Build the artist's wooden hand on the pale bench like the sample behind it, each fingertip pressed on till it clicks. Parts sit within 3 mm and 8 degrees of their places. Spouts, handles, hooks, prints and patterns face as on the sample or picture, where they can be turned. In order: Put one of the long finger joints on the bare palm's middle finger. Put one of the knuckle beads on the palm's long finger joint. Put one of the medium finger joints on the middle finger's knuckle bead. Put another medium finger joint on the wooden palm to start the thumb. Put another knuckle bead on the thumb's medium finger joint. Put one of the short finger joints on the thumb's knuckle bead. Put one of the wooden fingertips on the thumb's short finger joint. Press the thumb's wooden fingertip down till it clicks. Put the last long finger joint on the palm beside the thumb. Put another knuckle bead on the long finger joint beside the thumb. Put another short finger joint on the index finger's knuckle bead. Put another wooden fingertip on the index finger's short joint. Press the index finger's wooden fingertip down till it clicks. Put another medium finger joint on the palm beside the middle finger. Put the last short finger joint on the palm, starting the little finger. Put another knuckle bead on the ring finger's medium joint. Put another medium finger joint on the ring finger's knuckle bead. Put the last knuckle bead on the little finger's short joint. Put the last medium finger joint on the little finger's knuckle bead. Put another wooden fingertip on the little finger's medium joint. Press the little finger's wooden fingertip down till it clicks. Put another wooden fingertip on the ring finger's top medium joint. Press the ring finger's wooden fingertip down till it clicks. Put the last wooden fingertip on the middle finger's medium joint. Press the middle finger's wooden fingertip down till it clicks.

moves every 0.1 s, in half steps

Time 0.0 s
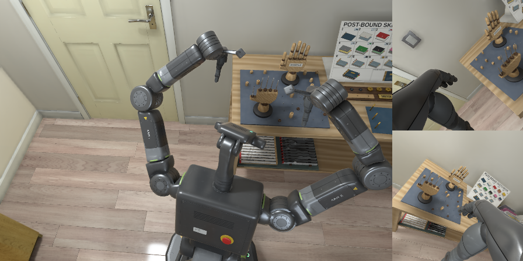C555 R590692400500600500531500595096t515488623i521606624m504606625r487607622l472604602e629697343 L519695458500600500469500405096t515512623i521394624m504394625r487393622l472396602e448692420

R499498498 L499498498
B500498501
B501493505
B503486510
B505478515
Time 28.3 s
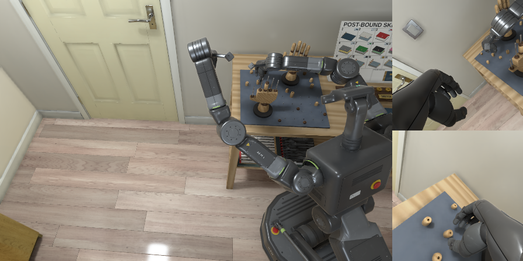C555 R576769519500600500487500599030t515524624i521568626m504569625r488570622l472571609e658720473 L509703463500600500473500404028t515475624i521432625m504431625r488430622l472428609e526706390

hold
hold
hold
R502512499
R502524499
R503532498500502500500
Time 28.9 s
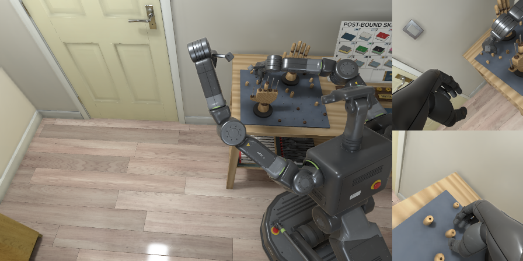C555 R576772519500600500487500599030t515524624i521568626m504569625r488570622l472571609e658722474 L509703463500600500473500404028t515475624i521432625m504431625r488430622l472428609e526706390

R503530498
R503520498
hold
hold
hold
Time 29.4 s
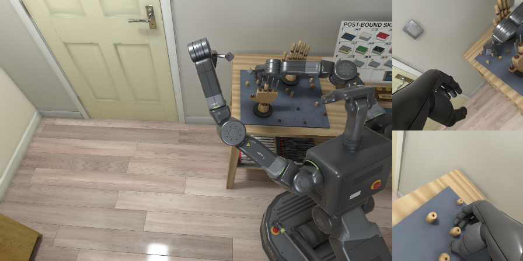C555 R576777519500600500488500599030t515524624i521568626m504569625r488570622l472571609e658724475 L509703463500600500473500404028t515475624i521432625m504431625r488430622l472428609e526706390

Rt500508501i500496501m499496501
hold
Rt501509500m499496501
Rt501507499i500496500m500496500
Ri500496500m500495500
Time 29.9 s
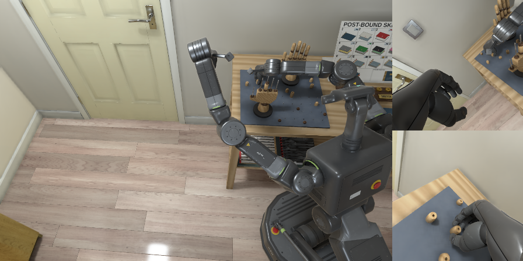C555 R576777519500600500488500599014t516535625i521563627m503563627r488570622l472571609e658724475 L509703463500600500473500404028t515475624i521432625m504431625r488430622l472428609e526706390

Ri500495500m500495500
Rt500502500i500494499m501495499
Rt500504499i500492498m501494498
Rt500507498m501493498
Rt500510497
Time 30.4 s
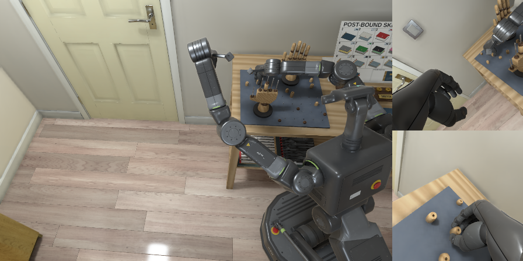C555 R576777519500600500488500599009t516534625i522559626m504558626r488570622l472571609e658724475 L509703463500600500473500404028t515475624i521432625m504431625r488430622l472428609e526706390

Rt500512497
Rt500513496
Rt500514496
hold
hold
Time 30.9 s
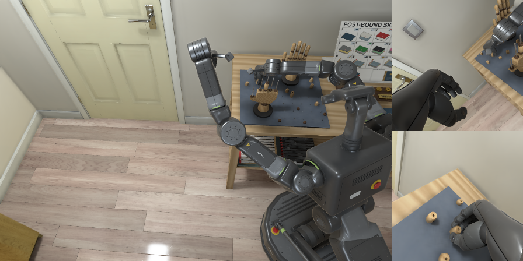C555 R576777519500600500488500599009t515536625i522559627m504559627r488570622l472571609e658724475 L509703463500600500473500404028t515475624i521432625m504431625r488430622l472428609e526706390

hold
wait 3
R502488499
R502478499
R502458496
R503440493
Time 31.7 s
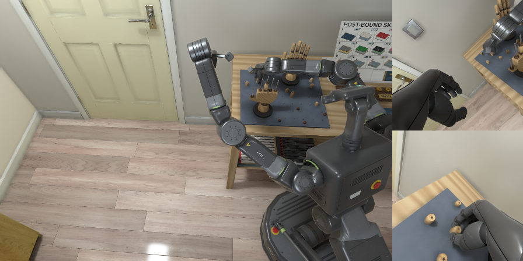C555 R576773519500600500488500599008t515536625i522560627m504559627r488570622l472571609e657722474 L509703463500600500473500404028t515475624i521432625m504431625r488430622l472428609e526706390

R503416486
R502400477
R502394463
R502398451
R501402442
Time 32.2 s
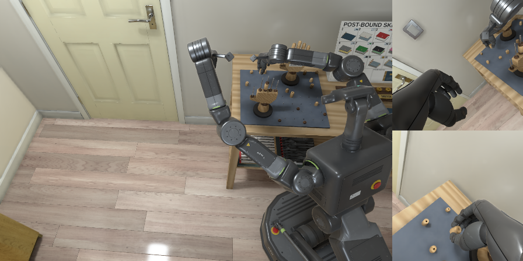C555 R576749512500600500488500599008t515536625i522560627m504559627r488570622l472571609e657711469 L509703463500600500473500404028t515475624i521432625m504431625r488430622l472428609e526706390

R501404438
R501406435
R500408433
R501410431
R499414425
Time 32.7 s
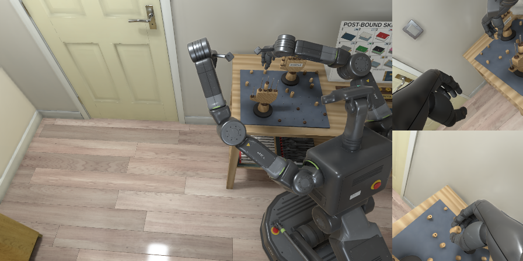C555 R575726495500600500488500599008t515536625i522560627m504559627r488570622l472571609e655699459 L509703463500600500473500404028t515475624i521432625m504431625r488430622l472428609e526706390

R498422416
R496436412
R496454417
R497472428
R500494452
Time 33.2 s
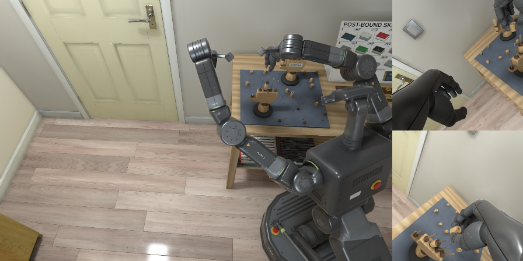C555 R574712475500600500488500599008t515536625i522560627m504559627r488570622l472571609e652691448 L509703463500600500473500404028t515475624i521432625m504431625r488430622l472428609e526706390

R500506474
hold
R502502496
hold
hold
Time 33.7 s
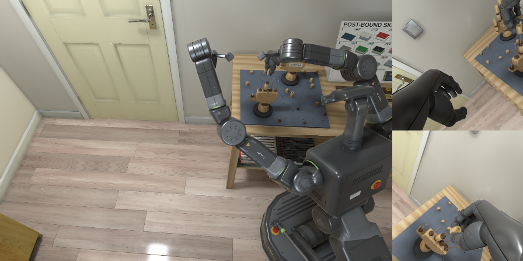C555 R573713471500600500488500599008t515536625i522560627m504559627r488570622l472571609e652691448 L509703463500600500473500404028t515475624i521432625m504431625r488430622l472428609e526706390

R505502497506500501500
R505508497508500502500
R505510497508500502500
R504508500
R503508498
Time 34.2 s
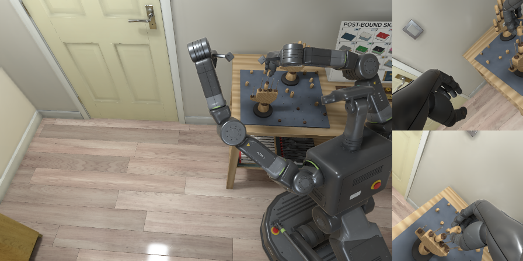C555 R574715471499600505488495599008t515536625i522560627m504559627r488570622l472571609e654690449 L509703463500600500473500404028t515475624i521432625m504431625r488430622l472428609e526706390

R503508498
R503506498
hold
hold
hold
